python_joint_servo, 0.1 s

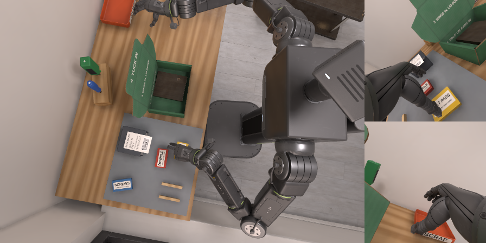R joints 19 61 -22 108 14 -41 70, 602 -362 1024, 58 13 -80, 79 -31 52, 68, tips 13 -1 104, 18 80 106, 4 80 106, -11 80 102, -23 78 91. L joints 4 49 -27 139 20 -73 41, 410 177 927, 11 -5 -99, -97 21 -12, 81, tips 13 8 104, 20 -87 105, 5 -87 105, -8 -34 55, -18 -33 49. Torso joints 770. Base. Camera 420 180 1865, -1 -13 -99, -100 -6 2
right.servo_j([0.333, 1.060, -0.390, 1.878, 0.248, -0.710, 1.227])
right.gripper.move(0.068)
right.move_thumb(0.013, -0.001, 0.104)
right.move_index(0.018, 0.080, 0.106)
right.move_middle(0.004, 0.080, 0.106)
right.move_ring(-0.011, 0.080, 0.102)
right.move_little(-0.023, 0.078, 0.091)
left.servo_j([0.070, 0.860, -0.473, 2.418, 0.355, -1.269, 0.721])
left.gripper.move(0.081)
left.move_thumb(0.013, 0.008, 0.104)
left.move_index(0.020, -0.087, 0.105)
left.move_middle(0.005, -0.087, 0.105)
left.move_ring(-0.008, -0.034, 0.055)
left.move_little(-0.018, -0.033, 0.049)
torso.move(0.770)
base.move(0.000, 0.000, 0.000)

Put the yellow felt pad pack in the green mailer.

right.move_middle(0.004, 0.079, 0.106)
right.move_little(-0.024, 0.081, 0.089)
left.servo_j([0.054, 0.825, -0.522, 2.307, 0.323, -1.290, 0.724])
left.move_thumb(0.013, 0.009, 0.104)
left.move_middle(0.005, -0.087, 0.106)
left.move_ring(-0.008, -0.034, 0.056)
